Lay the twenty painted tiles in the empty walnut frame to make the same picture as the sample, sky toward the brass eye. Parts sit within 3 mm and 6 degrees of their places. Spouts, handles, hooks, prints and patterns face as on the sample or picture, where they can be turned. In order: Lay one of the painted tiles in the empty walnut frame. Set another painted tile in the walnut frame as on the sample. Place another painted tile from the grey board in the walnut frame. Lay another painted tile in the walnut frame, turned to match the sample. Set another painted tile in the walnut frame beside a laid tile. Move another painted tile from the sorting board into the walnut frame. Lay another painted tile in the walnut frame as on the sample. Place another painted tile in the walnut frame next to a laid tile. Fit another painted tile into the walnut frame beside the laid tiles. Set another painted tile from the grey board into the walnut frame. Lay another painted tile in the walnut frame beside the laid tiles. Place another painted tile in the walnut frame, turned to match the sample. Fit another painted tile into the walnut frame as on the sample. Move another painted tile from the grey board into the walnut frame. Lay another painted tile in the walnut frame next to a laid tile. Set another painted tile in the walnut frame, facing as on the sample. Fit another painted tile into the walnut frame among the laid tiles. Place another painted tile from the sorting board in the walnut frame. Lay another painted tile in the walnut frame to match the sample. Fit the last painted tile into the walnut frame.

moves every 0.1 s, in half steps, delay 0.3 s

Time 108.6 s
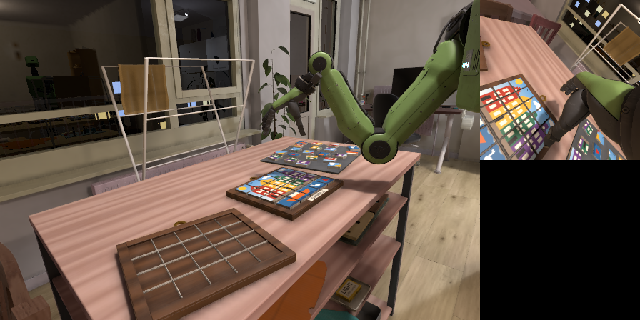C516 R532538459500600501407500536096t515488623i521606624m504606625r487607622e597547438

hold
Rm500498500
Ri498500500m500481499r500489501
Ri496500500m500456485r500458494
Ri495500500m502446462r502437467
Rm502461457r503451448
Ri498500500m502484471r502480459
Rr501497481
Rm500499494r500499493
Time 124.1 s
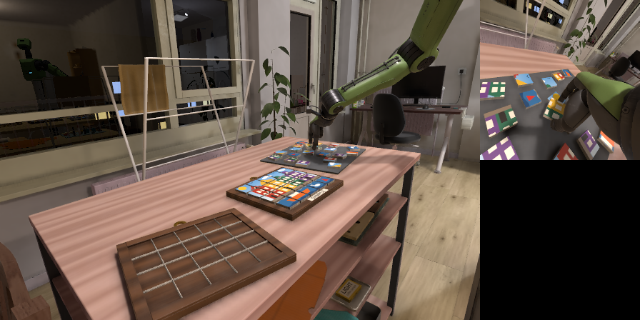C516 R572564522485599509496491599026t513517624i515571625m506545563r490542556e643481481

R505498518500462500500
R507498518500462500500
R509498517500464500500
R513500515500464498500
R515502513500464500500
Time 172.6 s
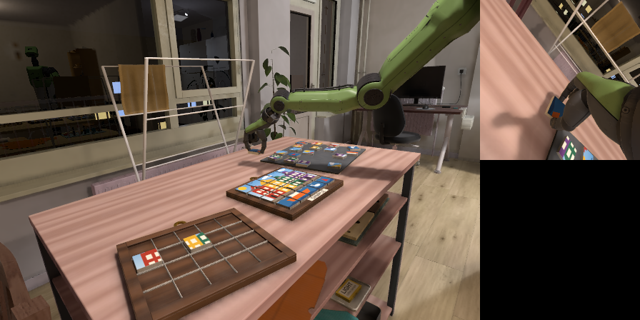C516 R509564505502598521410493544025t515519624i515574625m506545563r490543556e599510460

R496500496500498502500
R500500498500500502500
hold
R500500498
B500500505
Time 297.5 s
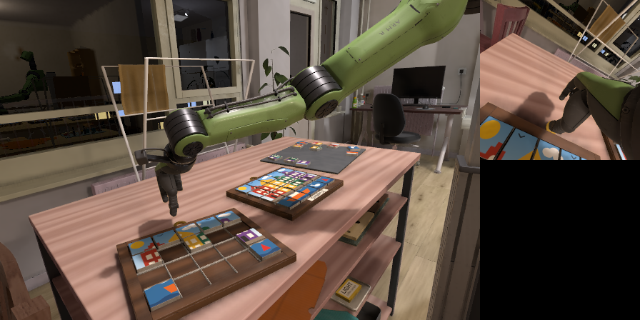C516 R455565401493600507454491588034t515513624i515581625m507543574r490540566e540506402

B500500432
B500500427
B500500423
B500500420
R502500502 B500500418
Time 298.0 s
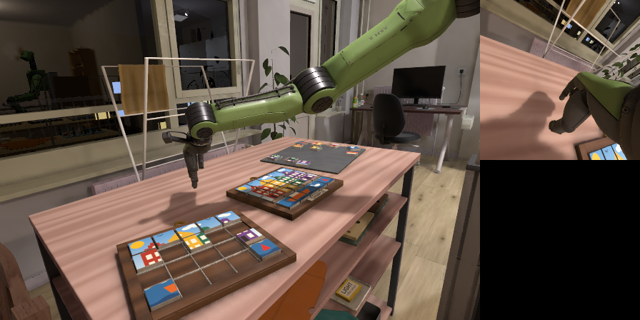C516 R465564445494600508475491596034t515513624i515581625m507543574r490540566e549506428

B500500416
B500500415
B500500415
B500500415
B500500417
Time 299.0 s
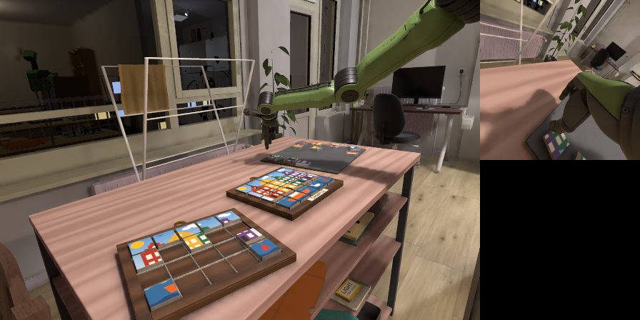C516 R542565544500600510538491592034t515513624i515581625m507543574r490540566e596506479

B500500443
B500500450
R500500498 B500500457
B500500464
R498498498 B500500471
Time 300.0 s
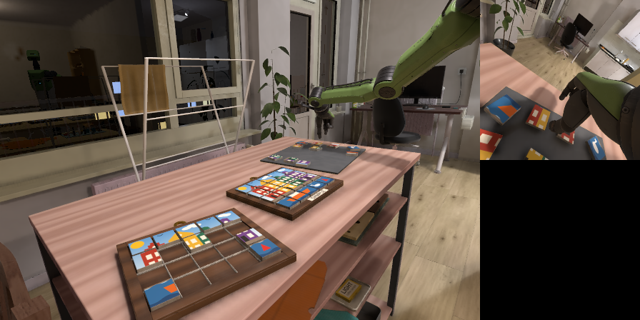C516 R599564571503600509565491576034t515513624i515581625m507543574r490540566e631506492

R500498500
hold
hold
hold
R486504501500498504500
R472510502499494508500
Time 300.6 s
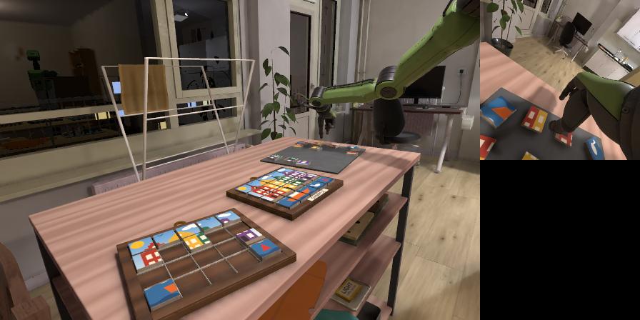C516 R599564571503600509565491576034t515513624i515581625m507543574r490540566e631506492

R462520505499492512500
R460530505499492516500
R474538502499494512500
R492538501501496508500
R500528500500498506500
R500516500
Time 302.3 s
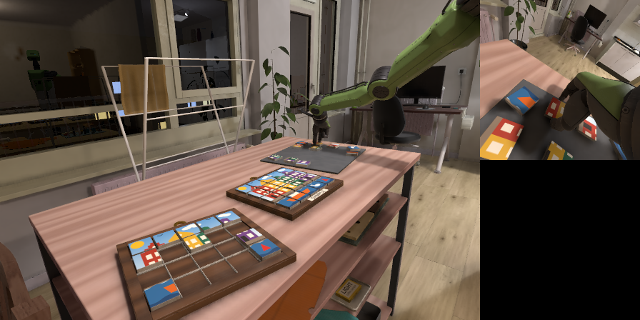C516 R591575572490599508560500580026t515518624i515574625m507543574r490540565e624506490

Rt500512498i501488498m500500497r500500497
Rm500500497r500500497
Rm500500497r500500497
R500498500
R500488500500500498500t501511498m500500497r500501497
R500474500502502496500
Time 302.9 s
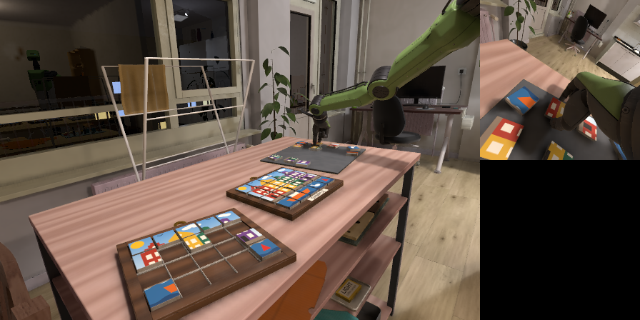C516 R591575572490599508560500580025t515519624i515574625m507543569r490540560e624506490

R508458497504506494500m500500497r500501498
R519450491505510492500
R542460475511518487500m500501498r500501499
R561474461513524487500
R557490458511522489500
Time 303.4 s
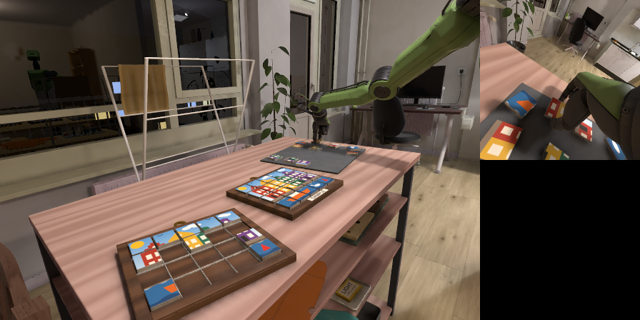C516 R592569571493599510562496578025t515519624i515573625m507543564r490541557e628506491

R542498467510516493500
R523502480504510496500
hold
hold
hold
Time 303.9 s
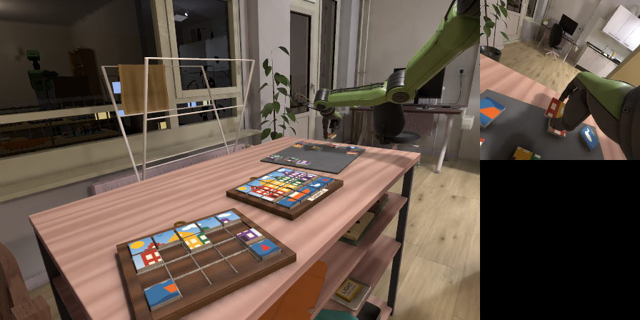C516 R605564563505598520574483565025t515519624i515573625m507544563r490542556e641510490

hold
B500500504
B500500510
B500500519
B500500527
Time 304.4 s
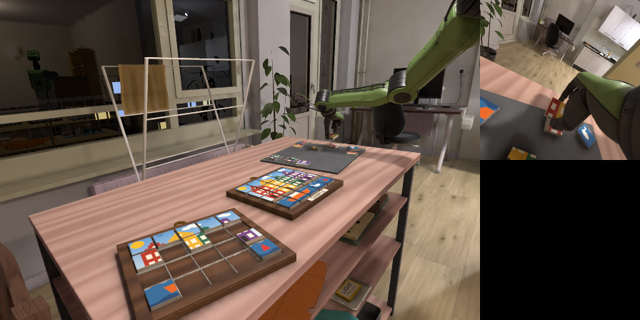C516 R605564563506598519574483565025t515519624i515573625m507544563r490542556e640510490

R498500498 B500500534
B500500541
R498498498 B500500547
B500500554
B500500560
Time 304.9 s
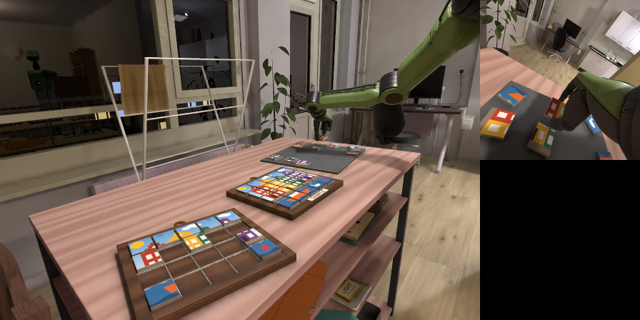C516 R586564557503598520567483572025t515519624i515573625m507544563r490542556e629510488

R500500498500498500500 B500500565
B500500570
R500498498 B500500574
B500500578
B500500580
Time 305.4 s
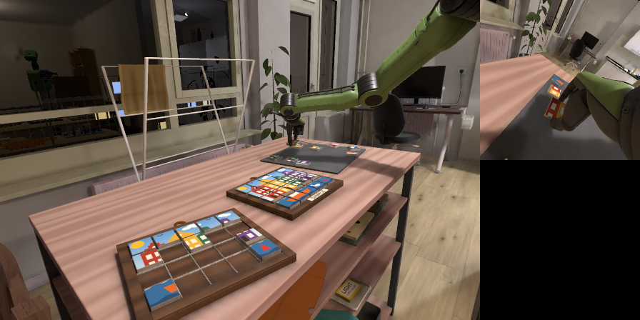C516 R547564537499598520548483586025t515519624i515573625m507544563r490542556e605510480

B500500583
B500500585
R500500498 B500500586
B500500586
B500500586
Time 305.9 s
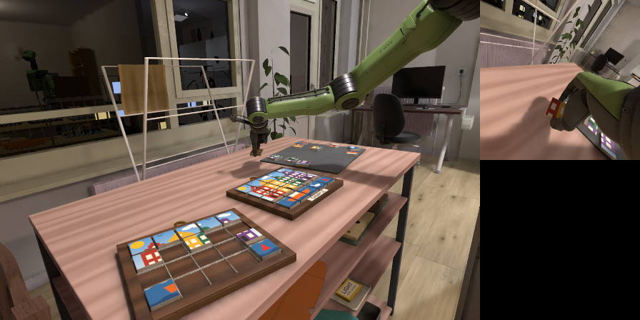C516 R505564498493598519521483596025t515519624i515573625m507544563r490542556e577510461

B500500585
B500500583
B500500580
B500500577
R500498500 B500500573
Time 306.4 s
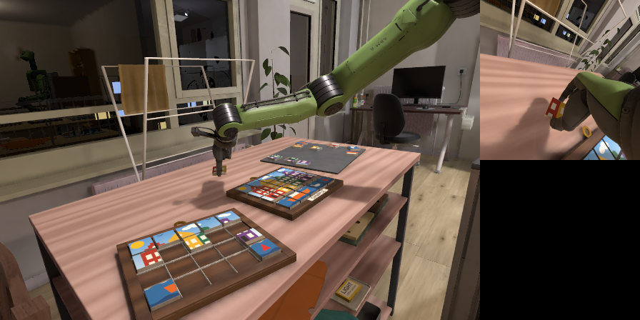C516 R473564441487598515487483598025t515519624i515573625m507544563r490542556e555510433

B500500568
B500500563
B500500557
R500500502 B500500551
B500500545
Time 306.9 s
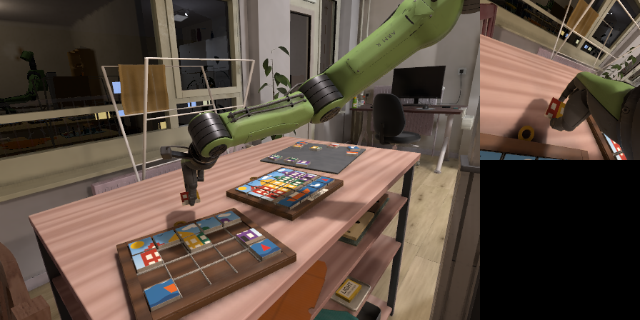C516 R464564398484598512465483592025t515519624i515573625m507544563r490542556e544510406

B500500538
B500500531
B500500523
R500500502 B500500516
R500500504 B500500508
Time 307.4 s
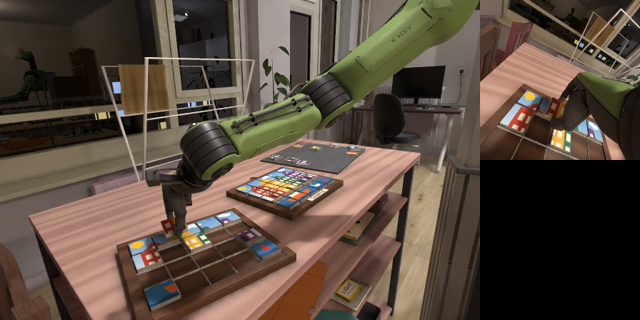C516 R463564368482598509451483585025t515519624i515573625m507544563r490542556e542510388

hold
hold
R500500500500500500500
hold
R500504500
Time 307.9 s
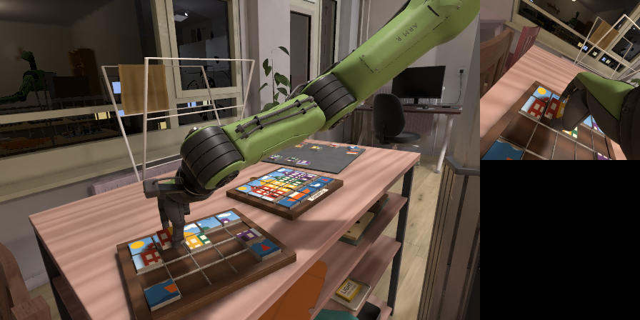C516 R463564362482598509448483584025t515519624i515573625m507544563r490542556e541510385

R500512502498500502500
R500520502496500502500
R500524502496498500500
R500524500
R502518500498498498500
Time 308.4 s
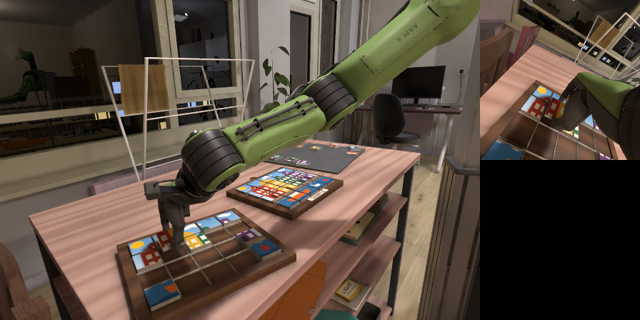C516 R463567363481598508448483584025t515519624i515573625m507544563r490542556e542511385

R502510498
R500504498
hold
hold
R502500500t500509499i502491499r500501500
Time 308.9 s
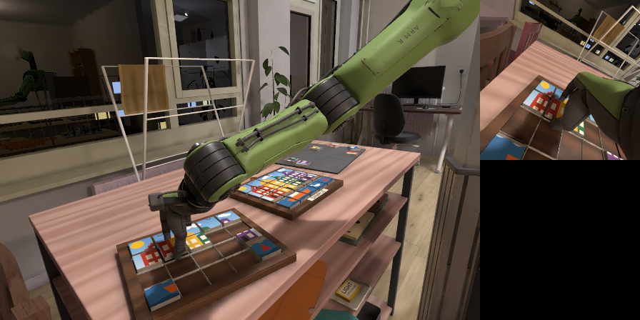C516 R463571363482598506447485584025t515519624i515573625m507544563r490542556e543512385

Rt500503500i501497500r500501500
Rt500499500i500501500r500499500
Rt500498500i499502500r500499500
Rt500497500i499503500
Rt500496500i499504500
Ri500504500m500499505r500499504
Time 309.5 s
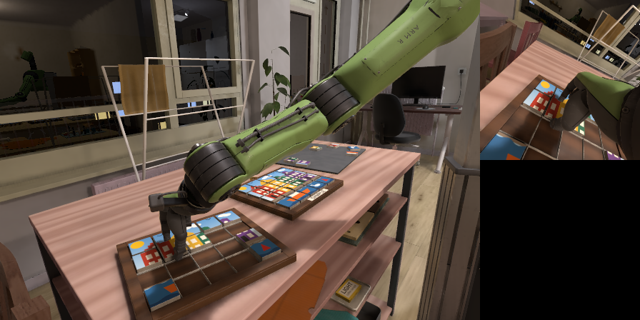C516 R463571363482598506447485584028t514517624i515575626m507544563r490542556e543512385

Rm500500506r500498506
Rm500500506r500498506
Rt501500500m500500506r500500505
Rm500500505r500500504
hold
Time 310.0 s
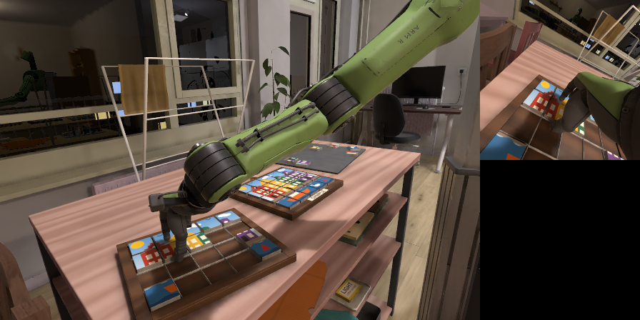C516 R463571363482598506447485584034t514513624i515580626m507544568r490540561e543512385

hold
R500494498
R500486498502502500500
R500474500502504502500
R502466500502506502500
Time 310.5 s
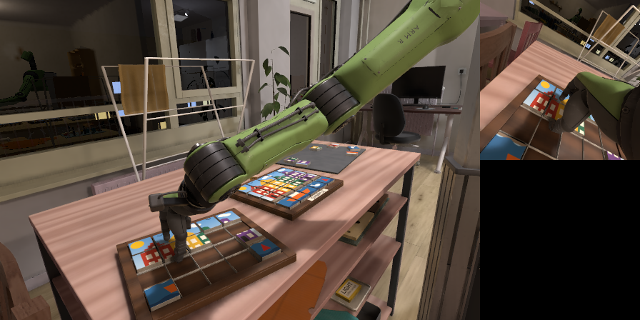C516 R463570362482598506447485584034t515513624i515580626m507544574r490540566e543512385

R504468500500512502500
R508476499498520502500
R512486497494528504500
R516494497492534505500
R520498495492536503500
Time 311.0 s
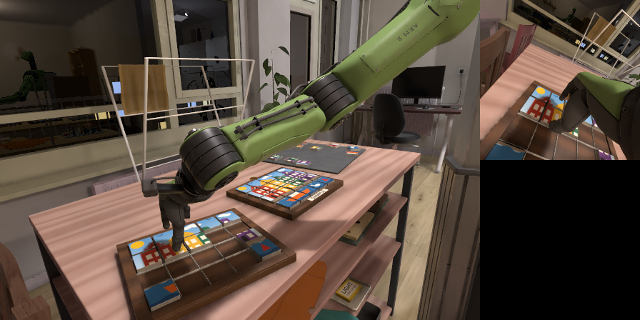C516 R464564362481598508455484588034t515513624i515580626m507544574r490540566e541510384

R523500492494536502500
R527504490494534502500
R527506488494532502500
R521506490496524502500
R514504493498514500500
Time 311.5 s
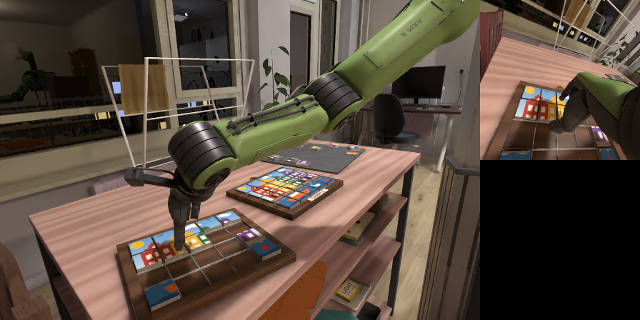C516 R469563361480598508486489598034t515513624i515580626m507544574r490540566e541510377

R506500498500506500500
R502500500500502500500
hold
hold
hold
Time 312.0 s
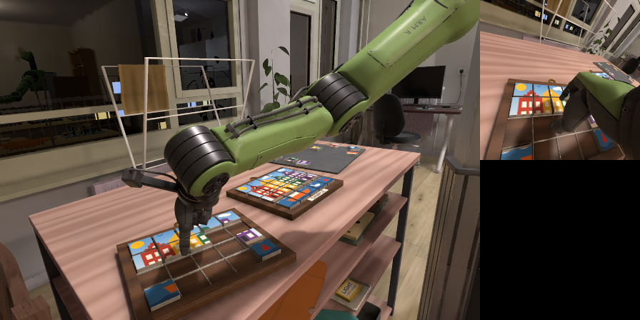C516 R473564359480598509498491600034t515513624i515580626m507544574r490540566e541510373

B500500496
B500500487
B500500476
R498500504 B500500465
B500500456
B500500448
B500500441
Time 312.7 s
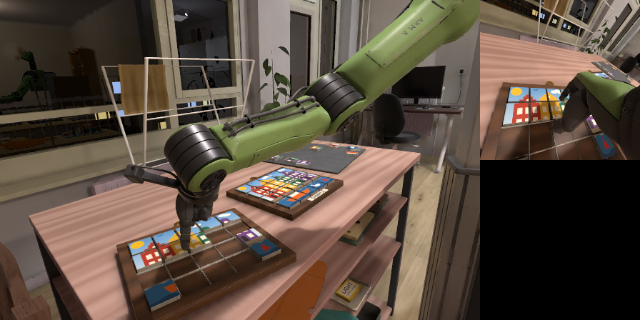C516 R472564370481598510504490599034t515513624i515580626m507544574r490540566e541510380

B500500434
R500500502 B500500428
B500500423
B500500420
R502498500500502500500 B500500418
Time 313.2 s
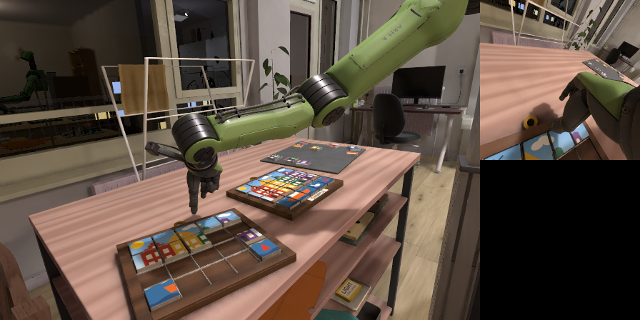C516 R473564406483598514524490597034t515513624i515580626m507544574r490540566e544510405

R502498500 B500500417
B500500417
B500500419
B500500422
B500500425
